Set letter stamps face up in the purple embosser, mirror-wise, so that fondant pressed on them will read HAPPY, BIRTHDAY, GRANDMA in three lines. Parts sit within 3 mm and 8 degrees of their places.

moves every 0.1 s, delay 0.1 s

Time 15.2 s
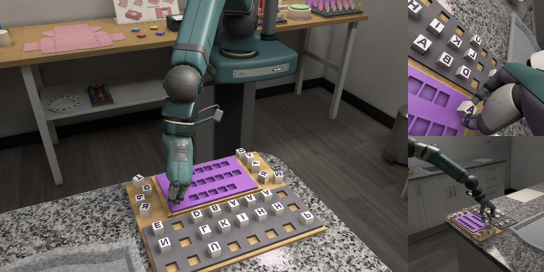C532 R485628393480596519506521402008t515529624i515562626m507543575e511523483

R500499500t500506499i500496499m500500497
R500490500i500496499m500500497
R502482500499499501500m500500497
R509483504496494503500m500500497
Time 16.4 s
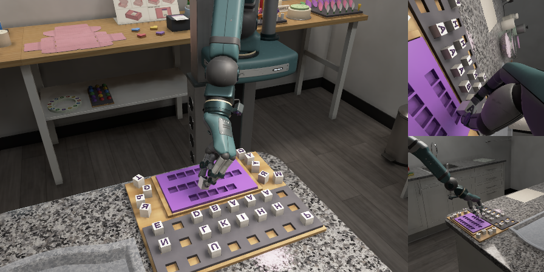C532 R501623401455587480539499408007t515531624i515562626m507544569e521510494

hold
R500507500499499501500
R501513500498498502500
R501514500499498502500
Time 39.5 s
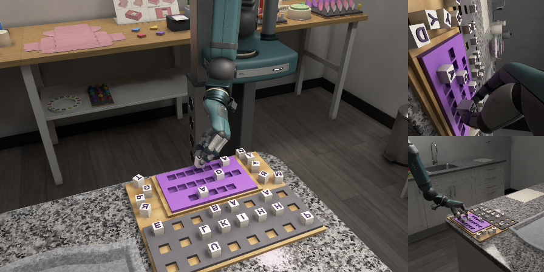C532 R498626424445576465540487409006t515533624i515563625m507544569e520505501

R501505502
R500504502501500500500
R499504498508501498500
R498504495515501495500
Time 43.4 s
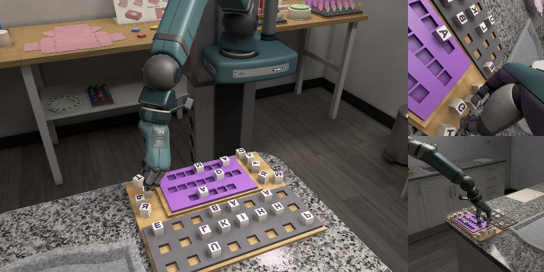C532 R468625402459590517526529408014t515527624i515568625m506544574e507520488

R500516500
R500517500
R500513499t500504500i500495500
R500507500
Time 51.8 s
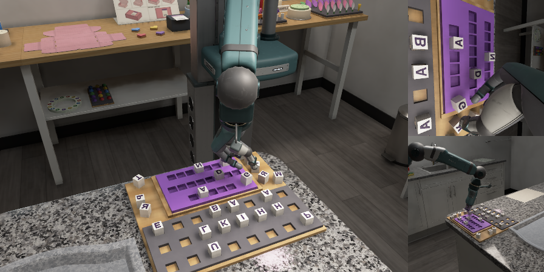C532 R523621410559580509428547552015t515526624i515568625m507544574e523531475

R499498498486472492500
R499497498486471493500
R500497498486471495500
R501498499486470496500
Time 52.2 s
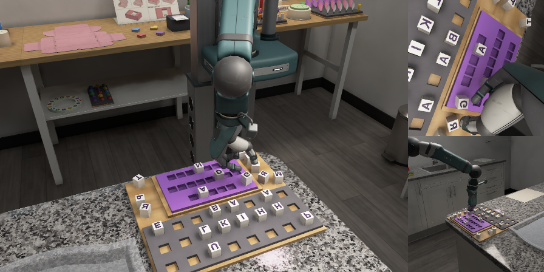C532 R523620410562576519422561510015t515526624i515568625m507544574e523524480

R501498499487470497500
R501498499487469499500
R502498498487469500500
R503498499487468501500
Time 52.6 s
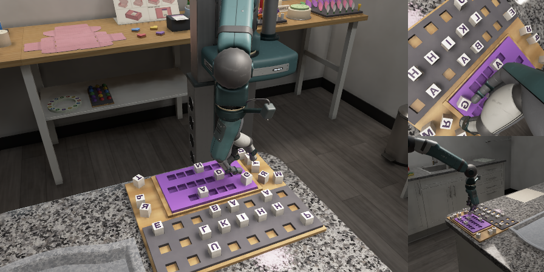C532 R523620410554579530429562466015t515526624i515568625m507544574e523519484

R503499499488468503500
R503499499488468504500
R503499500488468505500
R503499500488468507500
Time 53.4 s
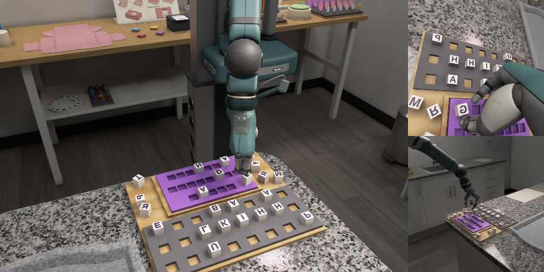C532 R524620409509595530484531406015t515526624i515568625m507544574e526510493

R504502502488469513500
R504502503488470514500
R505502503488471515500
R505504504488471516500
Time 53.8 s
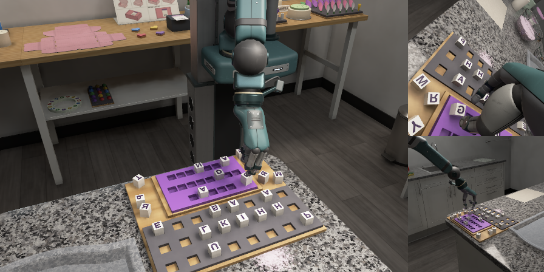C532 R525621410481597511522516404015t515526624i515568625m507544574e528507497

R504505504489473517500
R503505504490476516500
R502504503491481514500
R502504502493486511500
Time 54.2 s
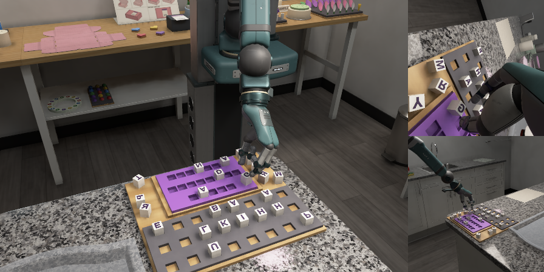C532 R525622410459590486552510415015t515526624i515568625m507544574e530505500

R501509501496492506500
R501513500
R500514500
R500511500t500504500i500496500
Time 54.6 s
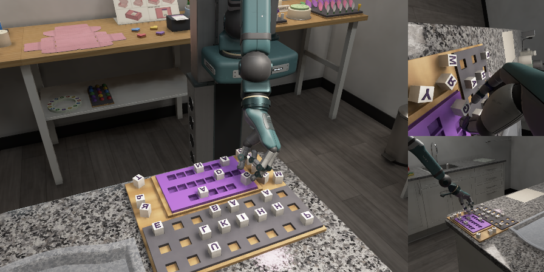C532 R525626410454586477560510421015t515526624i515568625m507544574e530506498

hold
R500502501t500504500i500496500
Rt500504500i501496500
R500500500i501496500
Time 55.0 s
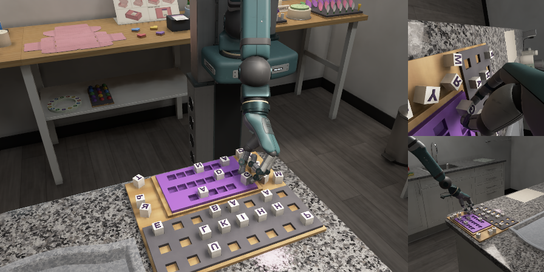C532 R525628410454586477560510420009t515530624i515564625m507544575e530507496

Rt500503500i501496500
Rt500501499i500498499m500500499
Rt500503499i500497499m500500497
R500499500t500505499i500496499
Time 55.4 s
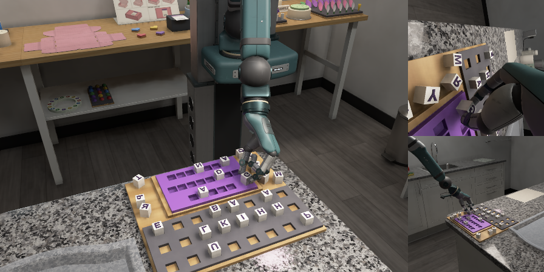C532 R525628410454586477560510420007t515530624i516562625m507544574e530507496

R500490500m500500497
R498482500m500500497
R490483502498501501500m500500497
R478489504495503502500
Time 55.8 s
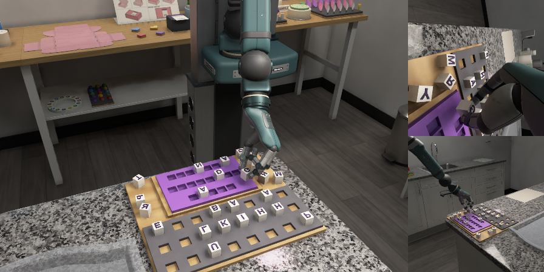C532 R525623410454586477559510420006t515532624i515562625m507544570e530506499

R464492506492505503500
R453492508490507504500
R448495509489508505500
R446499509488508506500
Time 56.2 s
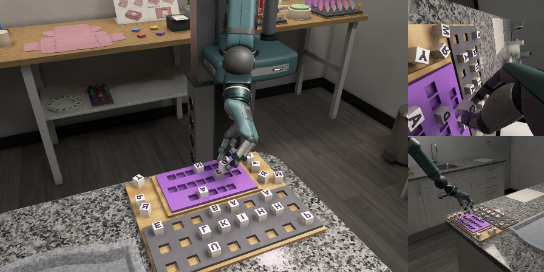C532 R510620413449581471553503415006t515532624i515562626m507544569e526504502

R446505509489508506500
R448508509490508507500
R456509508491507506500
R467508506493505505500
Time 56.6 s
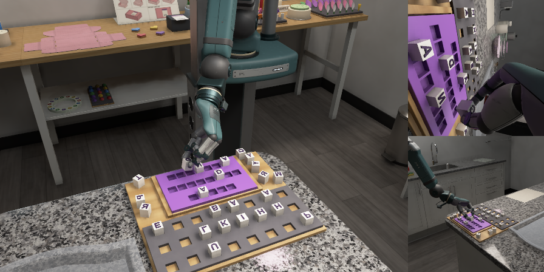C532 R489621416439571466543494410006t515532624i515562626m507544569e519505501

R481505503
R492502501499501501500
hold
hold
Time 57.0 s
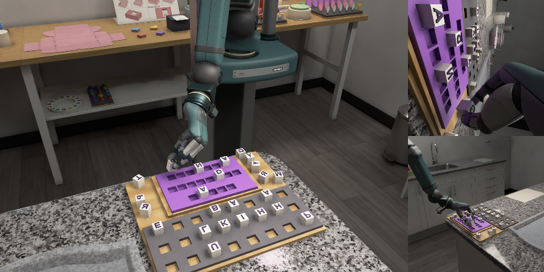C532 R482623417435568465540491409006t515532624i515562626m507544569e515508498

R501507501500499502500
R502513501499499503500
R502514501499499502500
R501510500
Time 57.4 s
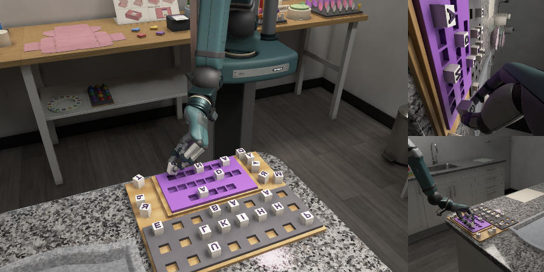C532 R483626417434566463542491410006t515532624i515562626m507544569e514510496

R500506502
R500504502501500500500
R499503500505501497500
R498502497510502494500
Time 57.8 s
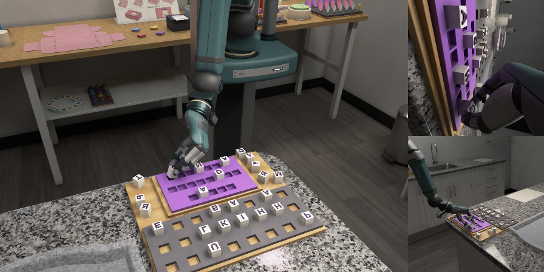C532 R483629418434566464542492410006t515532624i515563626m507544569e513512494

R497501496511502493500
R497501496510502494500
R497501496510502495500
R498501496510501495500
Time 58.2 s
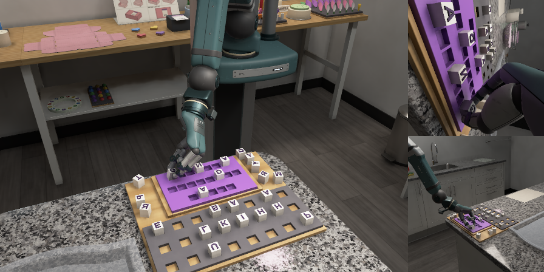C532 R482630416440576476539502408006t515532624i515563626m507544569e514510496

R499500497507501497500
hold
R500500500
hold
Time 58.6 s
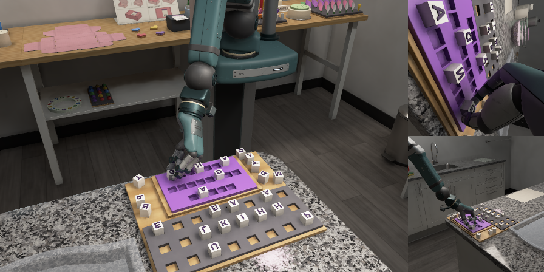C532 R481630416442580483538508408006t515532624i515563626m507544569e514510496

Rt501502499i501496499
Rt500501500i500499500
Rt500499500i500501500
Rt500497500i500504500
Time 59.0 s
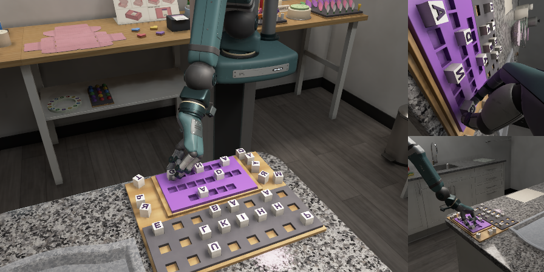C532 R481630416442580483538508408007t515531624i515563626m507544569e514510496

Rt500495500i500505500
hold
Rm500500502
hold
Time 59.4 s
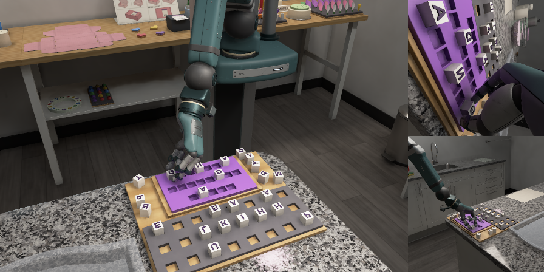C532 R481630416442580483538508408014t515526624i515568626m507544569e514510496

hold
Rm500500502
hold
R500499500m499500502
R500497500m499500502
R500491500
R501485499m500500502
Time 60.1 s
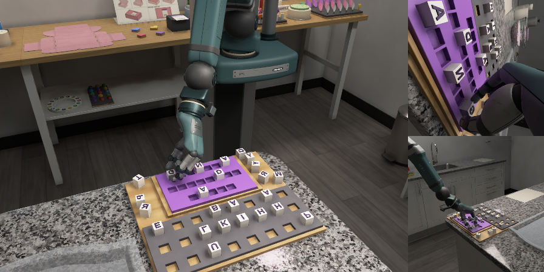C532 R481630416442580483538508408015t515526624i515568626m506544573e514510496

R507486492501500497500
R516490484502501494500
R524492475504501492500
R530492470505502490500
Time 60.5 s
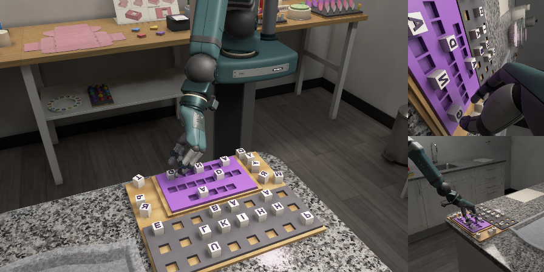C532 R484625413445582484538507408015t515526624i515568626m506544574e516508498

R536492465506503488500
R539495462507504488500
R540498461507505488500
R540501462507505489500
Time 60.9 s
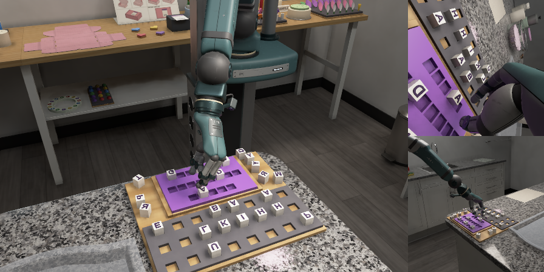C532 R498622400458590493535510407015t515526624i515568626m506544574e520511493

R539504464507505490500
R536506466507505492500
R530507471505505493500
R523506478504504495500
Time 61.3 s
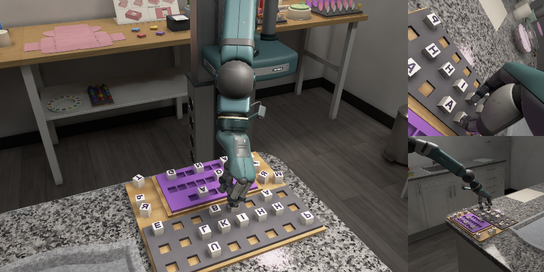C532 R513624385471595506530515406015t515526624i515568626m506544574e524521482

R514504488
hold
hold
hold
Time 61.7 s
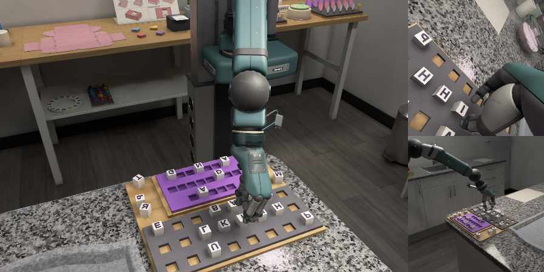C532 R520626379475596511527518405015t515526624i515568626m506544574e526527477

R500507500
R500514500
R500516500
R500512500
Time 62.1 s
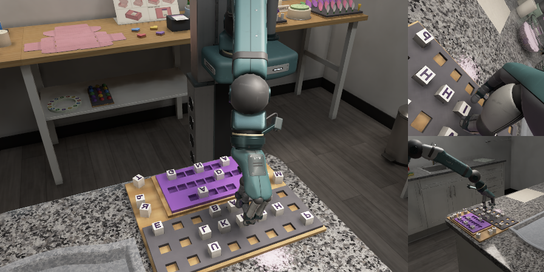C532 R520628380475596510528517405015t515526624i515568626m506544574e526528477

hold
R500502500
hold
Rt500505500i500494500
hold
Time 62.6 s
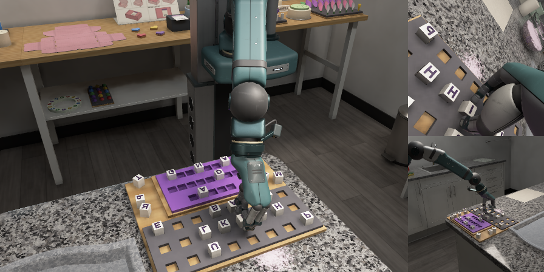C532 R520631379475596510528517405015t515526624i515568626m506544574e526529476

Rt500505500i500493500
Rt500504500i500493500
Rt500501500i500496499
Rt500504499i501495498m500500498
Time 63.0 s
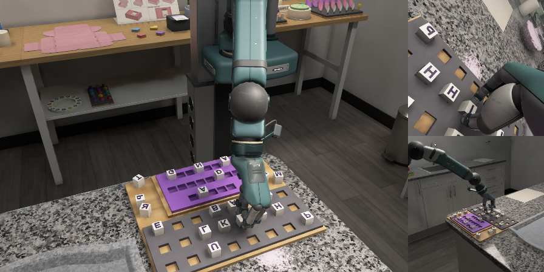C532 R520631379475596510528517405008t515530625i515562626m506544575e526529476

R500497501m500500497
R500492501
R500484500m500500497
R500478500
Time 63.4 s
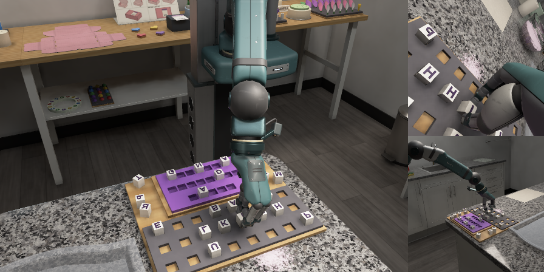C532 R520630380475596510528517405007t515530625i516561626m506544572e526528476

R496478504499500501500m500500497
R489484511496499502500
R479490520493498504500
R470492529490498506500
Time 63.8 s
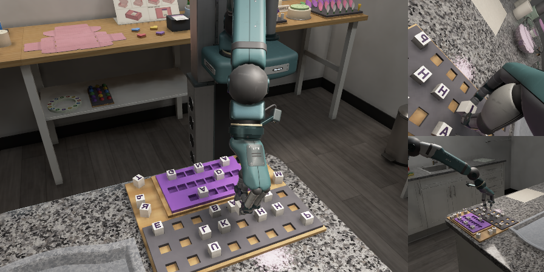C532 R518622381474596508528515405007t515530625i516561626m506544569e526523480

R465493535489498507500
R463497537489499508500
R463502537489499509500
R462506536489499510500
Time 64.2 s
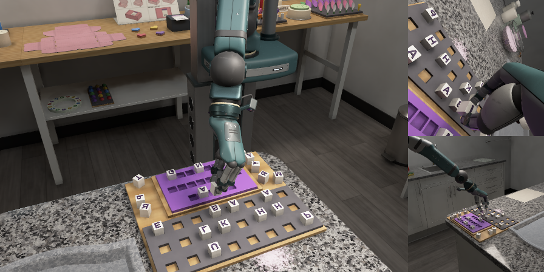C532 R505619394465593493530504405007t515530625i516561626m506544569e522512491

R465508533490500510500
R472508526492501508500
R482506516495501505500
R491503507498500503500
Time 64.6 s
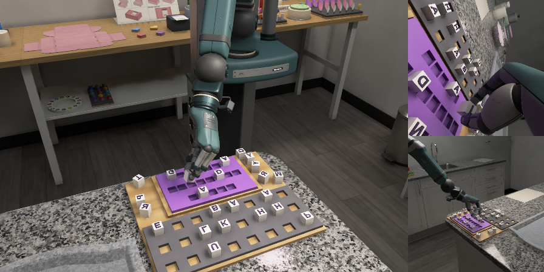C532 R492622406454586480530494405007t515530625i516561626m506544569e518508497

hold
hold
hold
hold
R499507499501500500500
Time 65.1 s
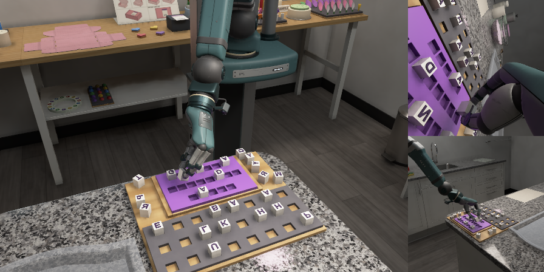C532 R489623408452585478530493405007t515530625i516561626m506544569e517508497

R500513499502500499500
R500513499502500499500
R500509500
R500506501
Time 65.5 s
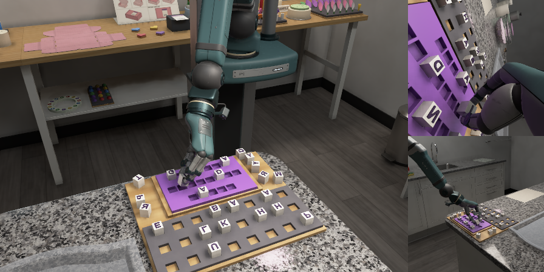C532 R489627408452586480530495405007t515530625i516561626m506544569e516510495

R500505502501500500500
R499504500505501498500
R498504497509502495500
R498503496511503495500
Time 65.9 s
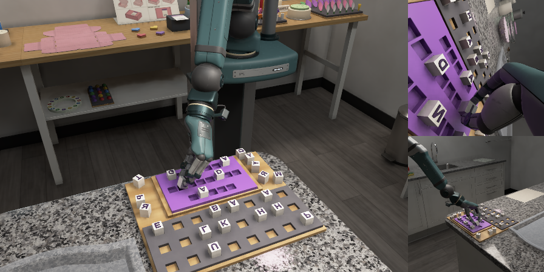C532 R489629408453587484529498404007t515531624i516562626m506544569e516511494

R497502496510502496500
R497501496509502496500
R497502496509502496500
R497502497506501497500
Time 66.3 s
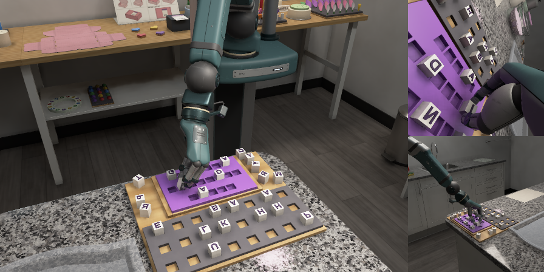C532 R488630407459591498526510404007t515531624i516562626m506544569e515512492

R498501498503500499500
hold
R500500500
Rt501503499i500497499
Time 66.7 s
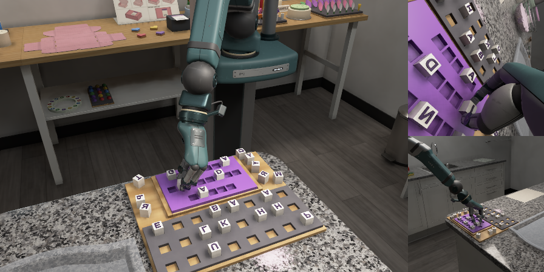C532 R488630406460592502526513404007t515531624i516561625m506544569e515514491

Rt500501500i500499500
Rt500499500i500501500
Rt500497500i500503500
Rt500495500i500506500
